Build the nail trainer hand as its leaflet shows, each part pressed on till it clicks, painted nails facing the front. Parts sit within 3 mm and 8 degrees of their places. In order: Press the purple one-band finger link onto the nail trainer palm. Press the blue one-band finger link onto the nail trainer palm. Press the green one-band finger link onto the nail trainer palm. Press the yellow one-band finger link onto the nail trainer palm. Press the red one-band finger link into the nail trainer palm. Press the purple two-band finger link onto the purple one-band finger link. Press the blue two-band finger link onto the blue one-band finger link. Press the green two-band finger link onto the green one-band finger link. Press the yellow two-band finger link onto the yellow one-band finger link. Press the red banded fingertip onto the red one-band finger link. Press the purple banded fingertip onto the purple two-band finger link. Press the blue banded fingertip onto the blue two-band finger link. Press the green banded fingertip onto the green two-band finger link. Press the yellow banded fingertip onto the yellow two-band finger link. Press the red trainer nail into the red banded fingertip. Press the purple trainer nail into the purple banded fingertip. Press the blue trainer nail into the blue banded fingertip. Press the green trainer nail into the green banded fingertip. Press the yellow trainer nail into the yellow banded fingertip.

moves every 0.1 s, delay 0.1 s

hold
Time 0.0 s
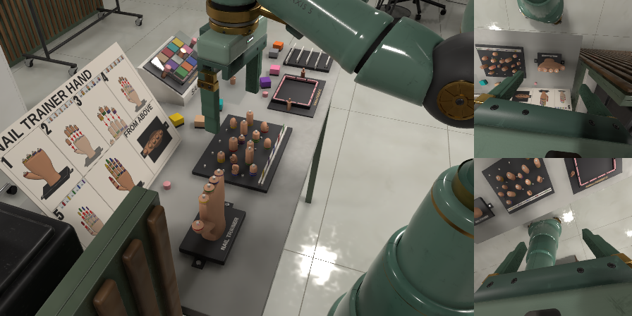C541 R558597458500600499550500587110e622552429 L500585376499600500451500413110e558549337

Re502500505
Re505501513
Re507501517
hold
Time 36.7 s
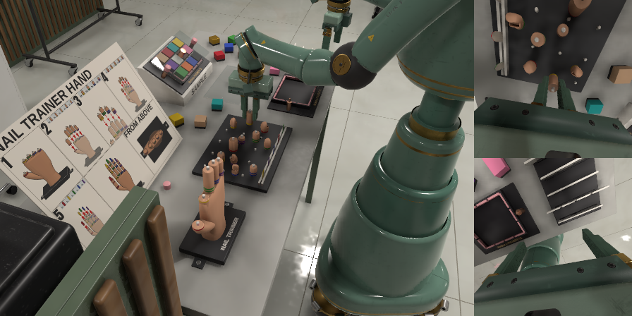C541 R580649554500600499549500587110e646605529 L511661479500600500406500533018e559595426

L498472491
L496471483
L494470473
L492470462
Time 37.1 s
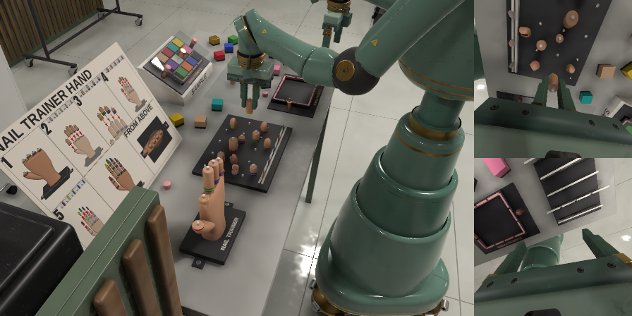C541 R580649554500600499549500587110e646605529 L509648472500600500406500533018e559595419

L489469454e500498470
L488469450
L489470450
L489470450
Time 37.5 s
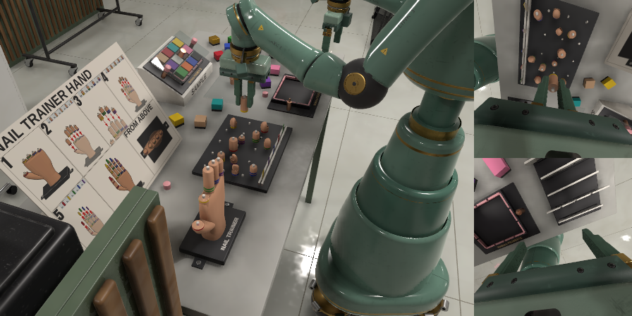C541 R580649554500600499549500587110e646605529 L505636454500600501406500533018e559593405

L488471449
L488472449e495484465
L488474449e494478461
L489476450e494473458
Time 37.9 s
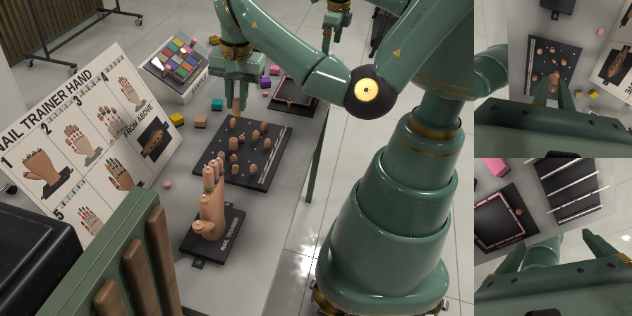C541 R580649554500600499549500587110e646605529 L500624433500600500406500533018e556586389

L489478450e498475463
L489481450e502481472
L489484451e504485478
L489488451e504488482
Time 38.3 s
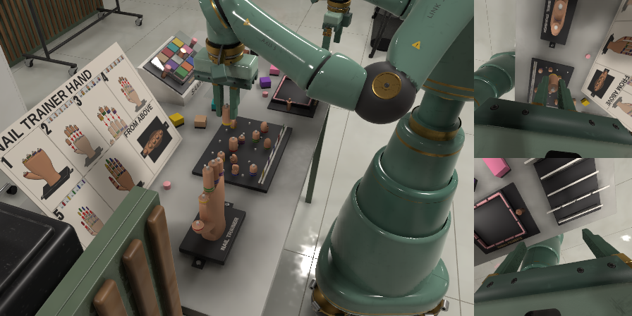C541 R580649553500600499549500587110e646605529 L495615411500600500406500533018e557577376

L489491450e504491486
L489494450e504494491
L489497452
L491500459
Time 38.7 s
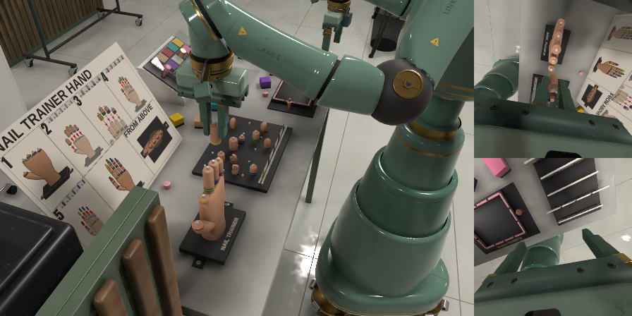C541 R580649553500600499549500587110e646605529 L490612390501600501406501533018e558574371

L493502468
L495503478
L497504487
L499503494
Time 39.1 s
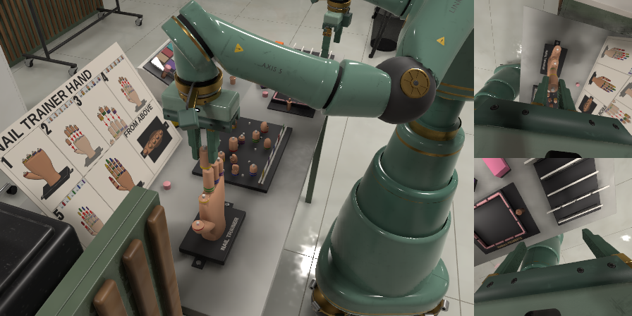C541 R580649553500600499549500587110e646605529 L488613377501600500406501533018e558573371

hold
hold
hold
L500508499500500501500
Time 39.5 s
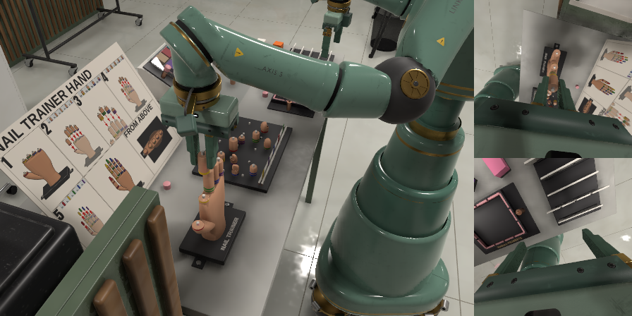C541 R580649554500600499549500587110e646605529 L487613376501600500406501533018e558573371

L499516499e502511509
L498519498e501512511
L498519498
L499520499
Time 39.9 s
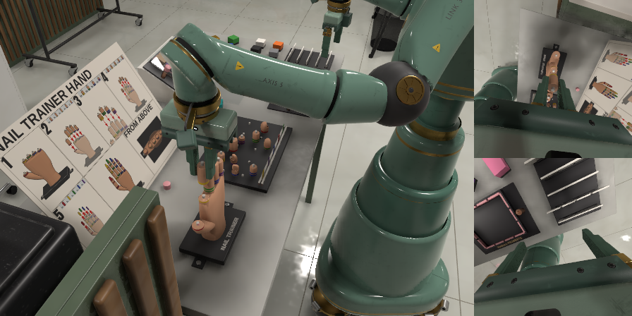C541 R580649554500600499549500587110e646605529 L487621376500600500406500533018e558578374

L500519500
L501514500
L501509500
L500507500
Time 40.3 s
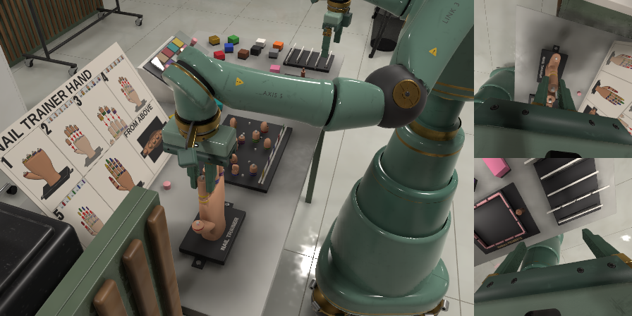C541 R580649554500600499549500587110e646605529 L487628376500600500406500533018e559579376

L500507500
L501507500
L501509500
hold
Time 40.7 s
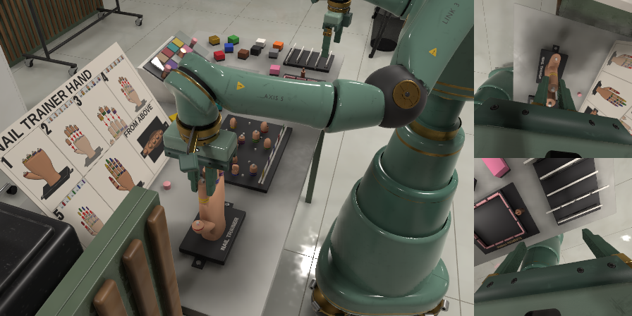C541 R580649554500600499549500587110e646605529 L486630376500600500406500533018e559580377

hold
hold
hold
L501502499
L501500499500500500515
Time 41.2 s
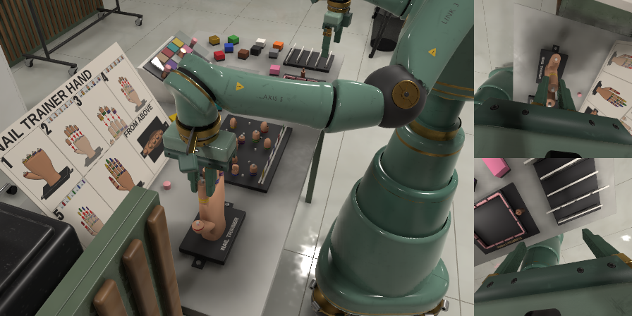C541 R580649554500600499549500587110e646605529 L486630376500600500406500533018e559580377

L501500499500500500512
hold
hold
L500497500
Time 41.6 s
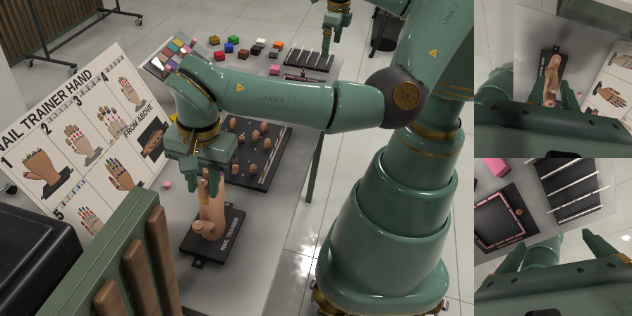C541 R580649553500600499549500587110e646605529 L487630376500600500406500533030e559580376

L500489500
L500479500
L501472500
L501470501e496491494
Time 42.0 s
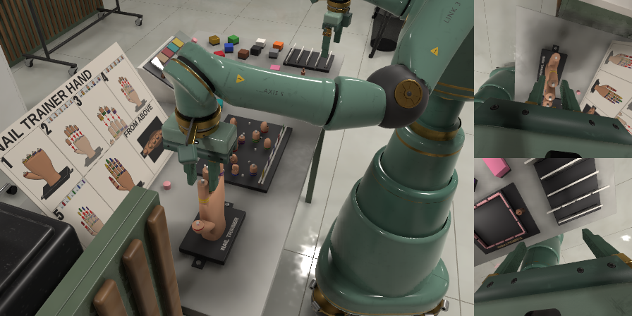C541 R580649553500600499549500587110e646605529 L487620376499600500406499533030e559578374

L501474504e496492496
L501480508e496493496
L503487517e498496497
L505493526e499500500
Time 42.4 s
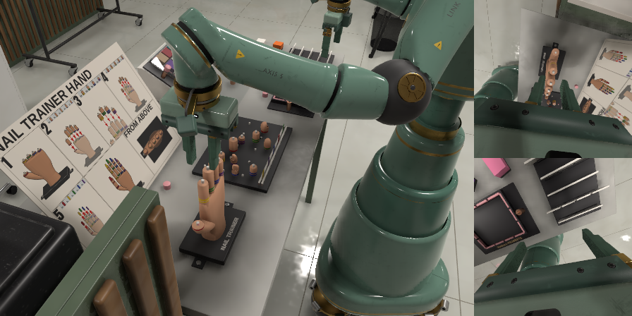C541 R580649553500600500549500587110e646605529 L488613381499600500406499533030e558575373

L506498535e499503504
L507504542e498506508
L508510545e498509512
L508515546e498513516
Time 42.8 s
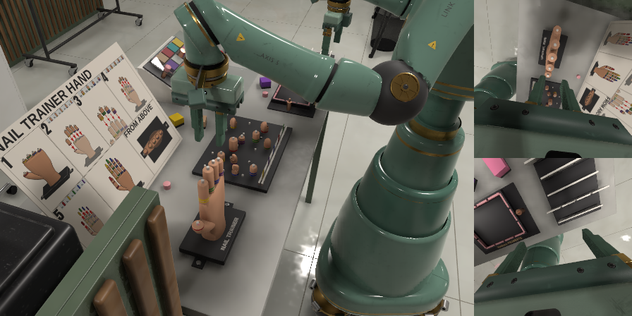C541 R580649554500600499549500587110e646605529 L491616399499600500406500533030e558578376

L508519547e499516521
L508523546e500518525
L508528546e502520529
L508532546e503520531
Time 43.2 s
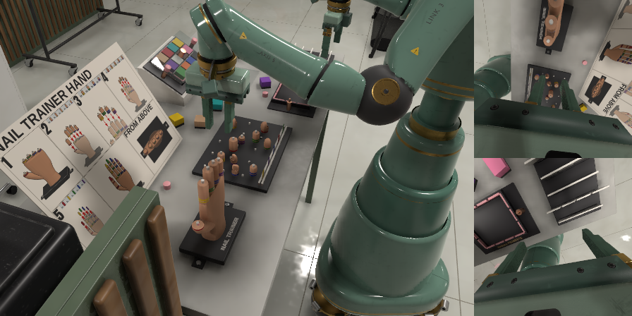C541 R580649554500600499549500587110e646605529 L493625416500600500406500533030e558585386

L508534546e504519532
L509535546e504516532
L509535547e504514533
L508533545
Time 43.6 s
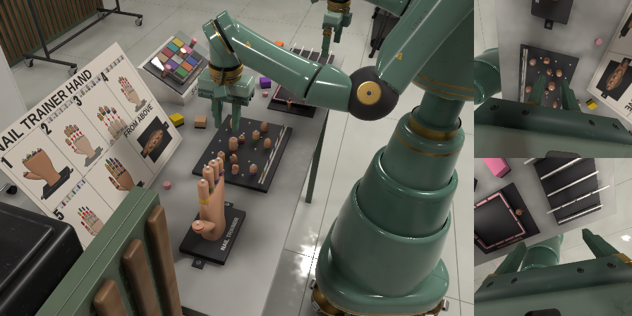C541 R580649554500600500549500587110e646605529 L497642439500600500406500533030e559592400

L507531538
L505528529
L503523519
L502518512
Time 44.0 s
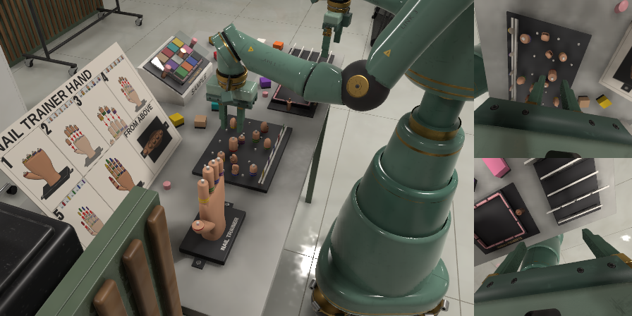C541 R580649554500600499549500587110e646605529 L499653451500600500406500533030e559595410

L501509504
L501502501
hold
hold
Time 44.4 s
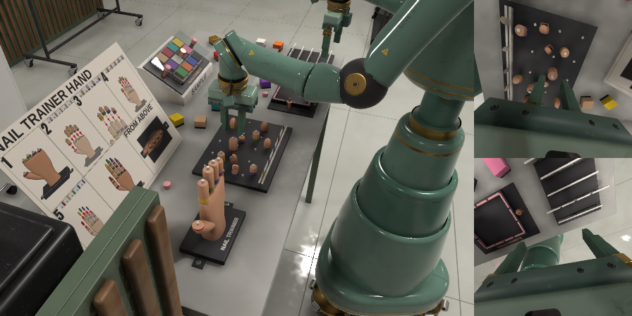C541 R580649554500600499549500587110e646605529 L499654451500600500406500533030e559595411

L500508499500501499500
L501516499
L501519499
L501517499
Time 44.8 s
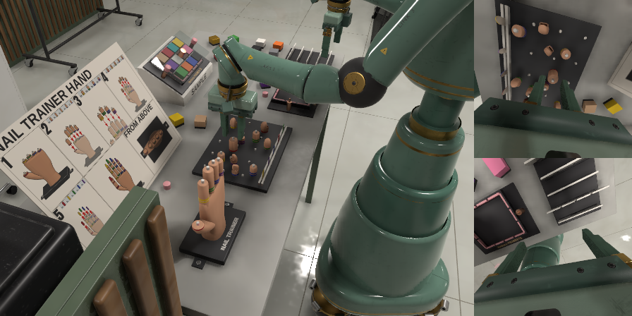C541 R580649554500600499549500587110e646605529 L499660451501600500406501534030e559595412

L501515499
L500512500
L500507500
L501502500500500500470
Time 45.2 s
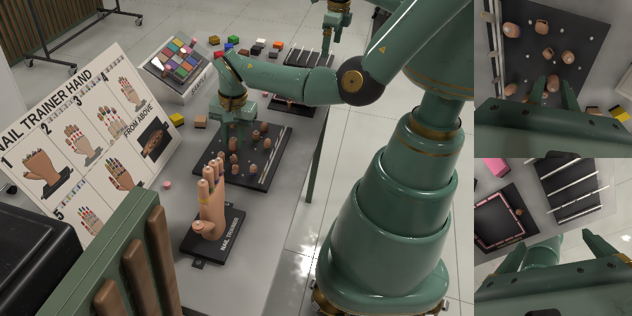C541 R580649554500600499549500587110e646605529 L499665451501600500406501534026e559595413

L501501500
hold
L500500500
L500498500
L500490500
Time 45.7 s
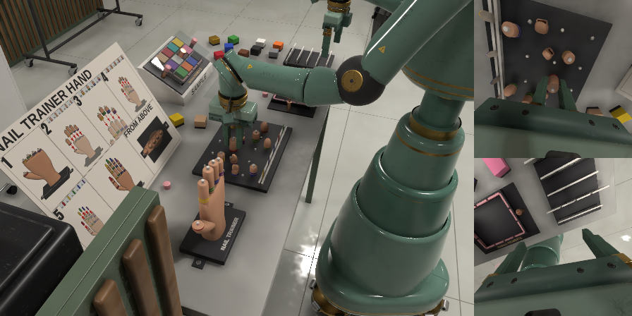C541 R580649554500600499549500587110e646605529 L499665451501600500406501534021e559595413

L500480499
L500472496
L498468492
L497466484
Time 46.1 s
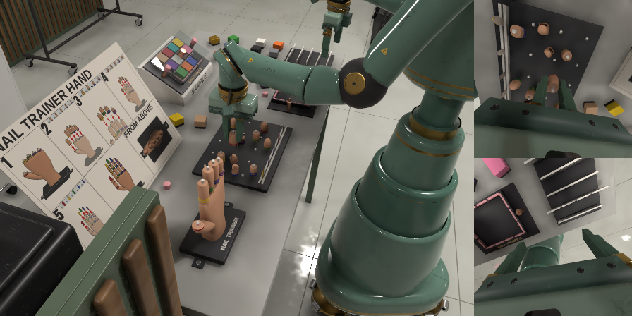C541 R580649554500600499549500587110e646605529 L499654449500600500406500534021e559594409

L495464476
L493461466e498495479
L492461459
L492461456
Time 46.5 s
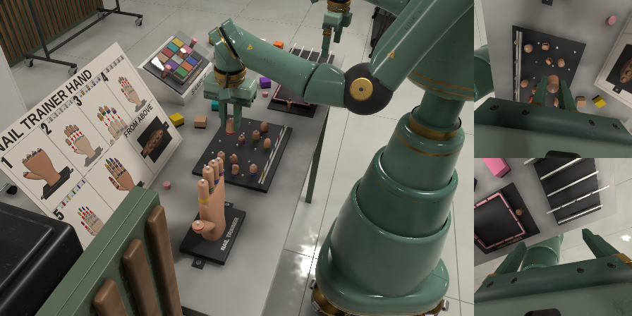C541 R580649554500600499549500587110e646605529 L497640438500600500406500534021e559592400

L491461455
L492463455
L491464455
L491467455e495479473
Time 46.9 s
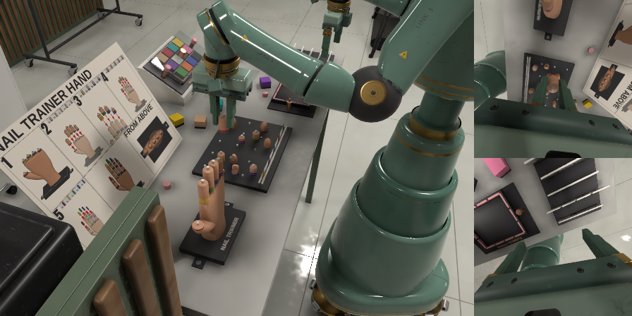C541 R580649554500600499549500587110e646605529 L493624419500600500406500534021e556584386

L491471455e496476470
L492476455e497473469
L492480455
L492485456
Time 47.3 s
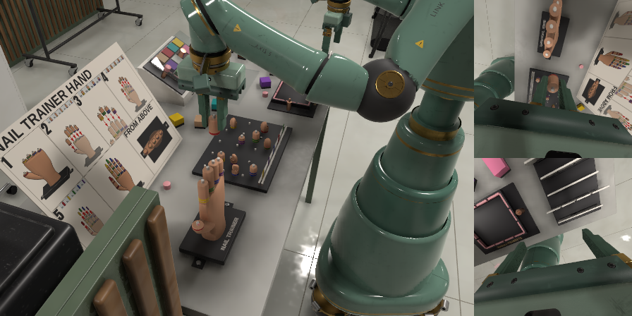C541 R580649554500600499549500587110e646605529 L490613400501600500406500534021e555574374

L492491456
L491496456e501496495
L492502458
L494508463
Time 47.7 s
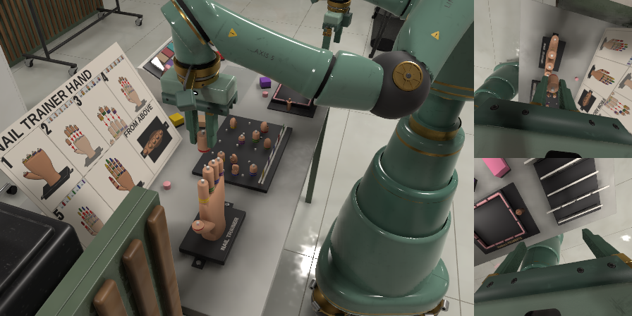C541 R580649554500600499549500587110e646605529 L486610379501600501406501534021e555571371

L495513471
L497520481
L498525489499500501500
L499528495
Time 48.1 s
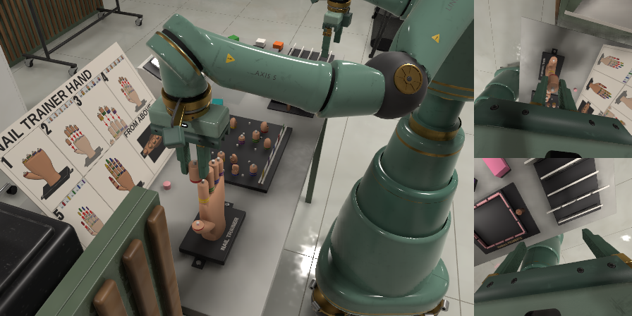C541 R580649553500600499549500587110e646605529 L484617370501600501406501534021e555573373

L500528499
L501525501
L500520501
L500512501
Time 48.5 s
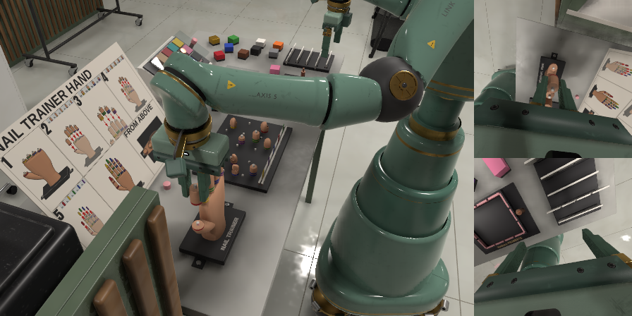C541 R580649554500600499549500587110e646605529 L484629369501600500406501534021e556576375

hold
hold
hold
hold
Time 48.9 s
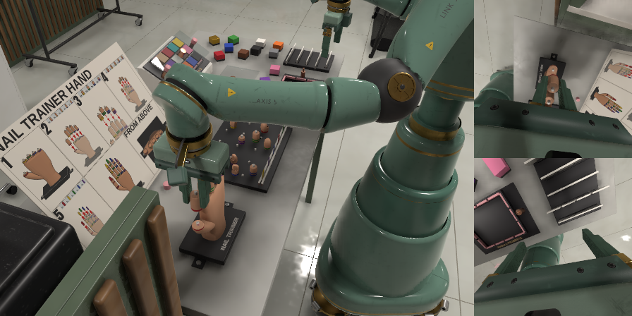C541 R580649554500600499549500587110e646605529 L484630369500600500406500534021e556576375

L500507498
L500515497500499500500
L500518498
L500517499
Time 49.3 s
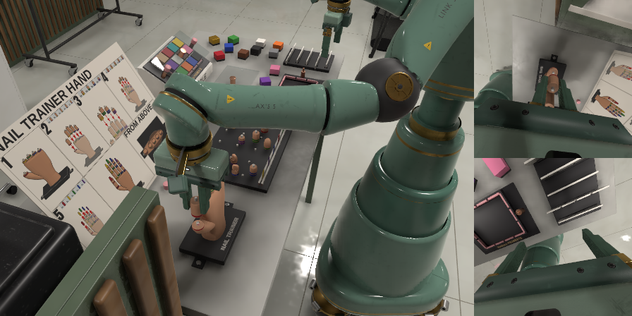C541 R580649553500600499549500587110e646605529 L484636368501600500406501533021e555577377

L500514500
L500510500
L500507500
L501507500
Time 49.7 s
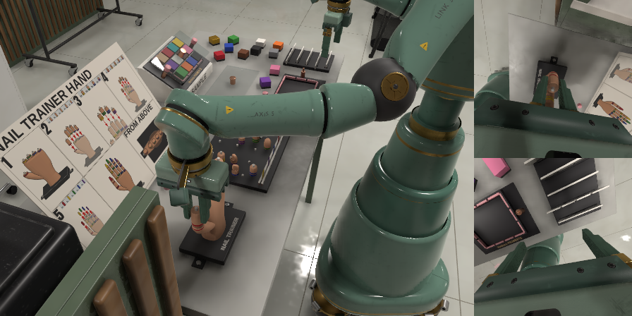C541 R580649554500600499549500587110e646605529 L484640368500600500406500533021e555578378

L500507501
L501506501
hold
L501506501500500500500
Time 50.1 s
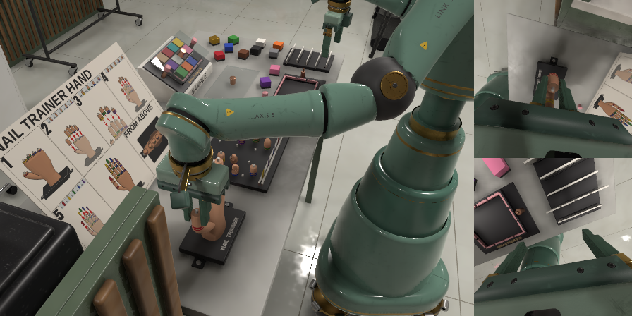C541 R580649554500600499549500587110e646605529 L484640368500600500406500533021e555578378

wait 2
L501503501
L501500501500500500514
L501500501500500500511
L500497500
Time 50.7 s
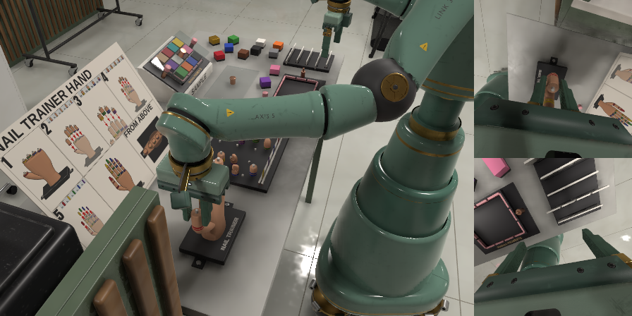C541 R579649553500600499549500587110e646605529 L484641368500600500406500533033e555578378

L500488500e500500501
L500479500500500500495
L500472500
L500467500
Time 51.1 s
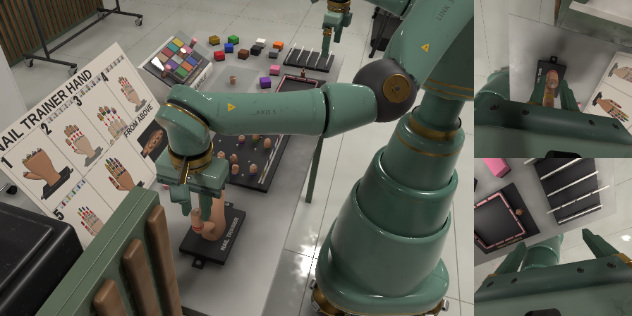C541 R580649554500600499549500587110e646605529 L484635368500600500406500533027e556577377

L500463500
L501464501
L502469504
L503475509
